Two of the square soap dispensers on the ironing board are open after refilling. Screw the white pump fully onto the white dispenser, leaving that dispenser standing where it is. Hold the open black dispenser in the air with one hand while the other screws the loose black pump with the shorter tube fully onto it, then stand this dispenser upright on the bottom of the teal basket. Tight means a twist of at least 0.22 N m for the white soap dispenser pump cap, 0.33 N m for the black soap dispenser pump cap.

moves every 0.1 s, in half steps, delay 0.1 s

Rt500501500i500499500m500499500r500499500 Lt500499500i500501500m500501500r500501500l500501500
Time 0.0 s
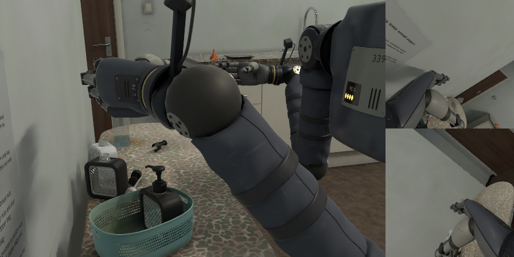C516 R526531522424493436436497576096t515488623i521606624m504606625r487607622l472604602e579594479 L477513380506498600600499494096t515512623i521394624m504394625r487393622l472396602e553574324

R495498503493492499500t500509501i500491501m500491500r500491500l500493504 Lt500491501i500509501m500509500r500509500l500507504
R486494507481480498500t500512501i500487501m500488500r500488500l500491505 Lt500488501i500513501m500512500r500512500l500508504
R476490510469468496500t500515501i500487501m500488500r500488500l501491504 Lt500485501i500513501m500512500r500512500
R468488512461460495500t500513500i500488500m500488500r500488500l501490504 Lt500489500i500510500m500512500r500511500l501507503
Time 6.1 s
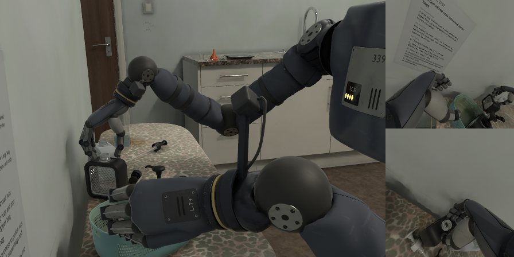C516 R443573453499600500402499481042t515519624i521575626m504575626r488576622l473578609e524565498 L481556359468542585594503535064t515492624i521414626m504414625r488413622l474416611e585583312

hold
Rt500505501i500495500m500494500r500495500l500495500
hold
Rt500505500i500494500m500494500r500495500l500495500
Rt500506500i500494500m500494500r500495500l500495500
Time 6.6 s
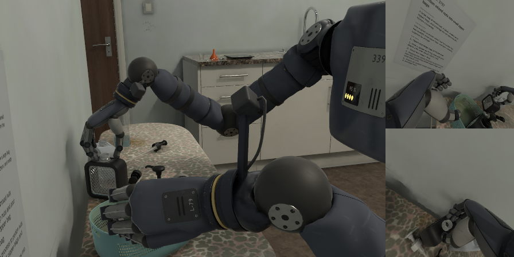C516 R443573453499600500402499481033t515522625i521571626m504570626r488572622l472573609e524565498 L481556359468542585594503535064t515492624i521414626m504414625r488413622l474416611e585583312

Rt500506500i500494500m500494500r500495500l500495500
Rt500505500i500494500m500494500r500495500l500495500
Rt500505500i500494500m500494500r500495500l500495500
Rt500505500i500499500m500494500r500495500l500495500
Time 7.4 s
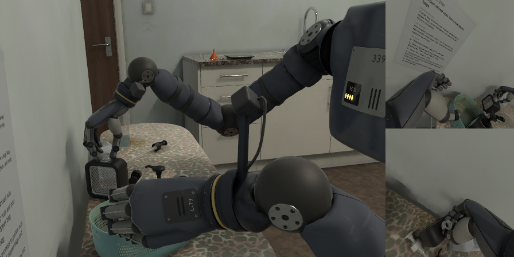C516 R443573453499600500402499481016t515531624i521563626m504562626r488557622l472559609e524565498 L481556359468542585594503535064t515492624i521414626m504414625r488413622l474416611e585583312

Rt504532485i499479492m501489495l500499500
Rt504531486i499478491m501488495
hold
hold
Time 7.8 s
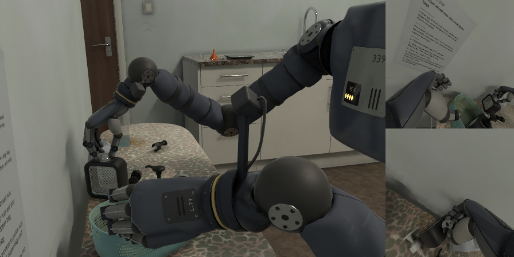C516 R443573453499600500402499481015t515533624i523563626m504562625r488556622l472558609e524565498 L481556359468542585594503535064t515492624i521414626m504414625r488413622l474416611e585583312

R500472500 L502502504500496500500
R499444498 L502502508500490500500
R500422491 L504502512500486500500
R506416477500502500500 L504502512498484501500
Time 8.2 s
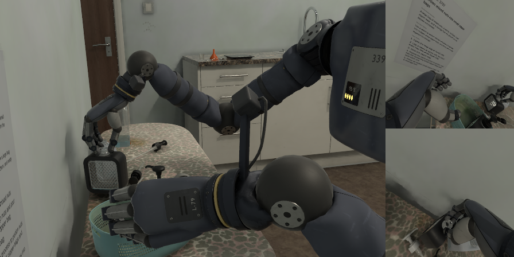C516 R443565453499600500402499481015t514533624i523563626m504562625r488556622l472558609e519561496 L481556360463542583592503539064t515492624i521414626m504414625r488413622l474416611e586585316

R515420454502506499500 L503502514500482500500
R522432434501510497500 L504502516500480500500
R527448421499510498500 L504502516500480500500
R527462414500510500500 L504504516500480500500
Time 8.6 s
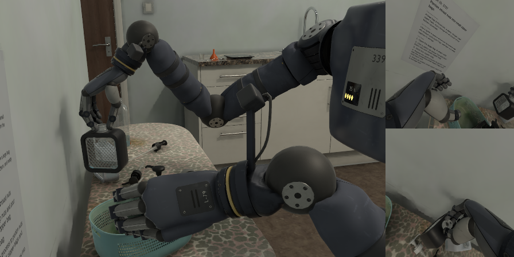C516 R446549442500600500401500486015t514533624i523563626m504562625r488556622l472557609e510555486 L481556363452542577586503552064t515492624i521414626m504414625r488413622l474416611e587589325

R529480408500510500500 L503502519500478500500
R528492407500510500500 L503502519500478500500e505516549
R527500405500510500500 L502504517500480500500e505510536
R527500405500510500500t506531486e484484439 L503504514500482500500e504508529
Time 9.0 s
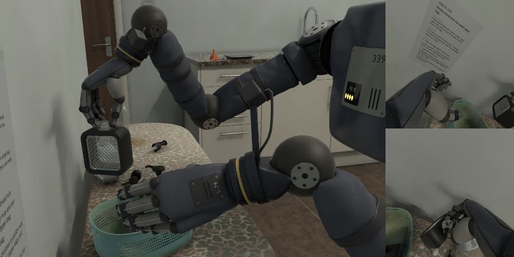C516 R453546422500600500400500494015t514533624i523563626m504562625r488556622l472557609e506553471 L481557366440542568576503565064t515492624i521414626m504414625r488413622l474416611e588592335

R528500402500510500500e478466457 L503502514500484500500e502506526
R527500405500510500500e475452465 L503500514500486500500e502504521
R527502409499508498500e478450462 L502502512498486501500e502502517
R525502413499508498500e483456455 L503502510500488500500e499502512
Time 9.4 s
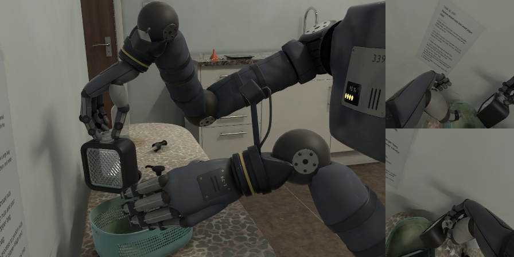C516 R459546401500600501400500502014t515533624i523563626m504562625r488556622l472557609e501544462 L482557369433542560568503573064t515492624i521414626m504414625r488413622l474416611e588593340

R521500424500506500500e489464454 L502500508500492500500e497502506
R518498439498506501500e494472458 L501500506500494500500e496500500
R514498457e498482470 L500500504500494500500e495498496
R510500472499502498500e499488480 L500500504500494500500e496498493
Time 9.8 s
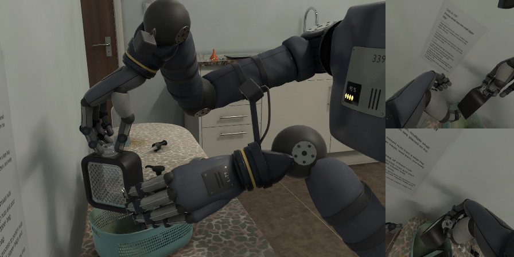C516 R463546386500600500400500507014t515533624i523563626m504562625r488556622l472557609e500538453 L482558370429542556563503578064t515492624i521414626m504414625r488413622l474416611e587593340

R506500486e498488492 L502500504e495498487
Re496490500 Le495496482
R499498498
Rt506531486i497478491m501488495
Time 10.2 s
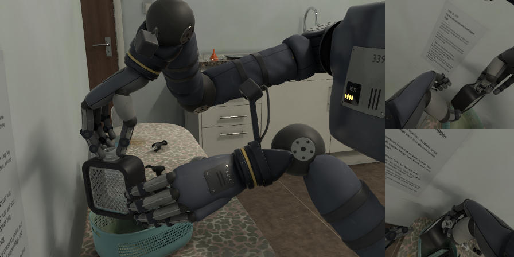C516 R464546383501600500400501507014t515533624i523563626m504562625r488556622l472557609e499536452 L482558370427542554561503579064t515492624i521414626m504414625r488413622l474416611e586593338

hold
L500500500
R503500501499500503500 L498500501500498500500
R504500500499500507500e497496508 L495502512500492500500e489500510
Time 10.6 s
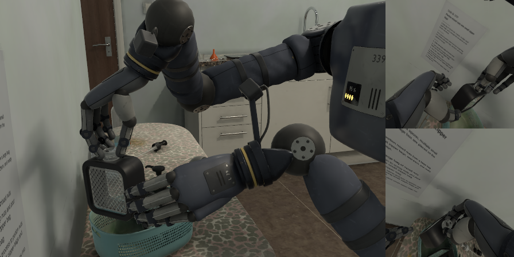C516 R464546383501600500400501507015t516533624i522563626m504562625r488556622l472557609e499536452 L482558370427542554561503579064t515492624i521414626m504414625r488413622l474416611e586593338

R507500501500500509500e496492513 L490502523500484500500e477498516
R505498502500500509500 L477502530500480500500e462496522
R503498501499500507500e497490511 L467502535500484500500e452492520
Re496490509 L464502530500490500500e451486505
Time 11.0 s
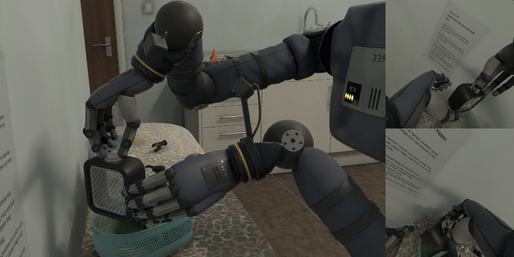C516 R465546383494600500400494507015t516533624i522563626m504561625r488556622l472557609e499534454 L477558376421542545551503586064t515492624i521414626m504414625r488413622l474416611e579592342

L465502520e453484488
L474502511e464486483
L483500507e477488485
L492500506e484490486
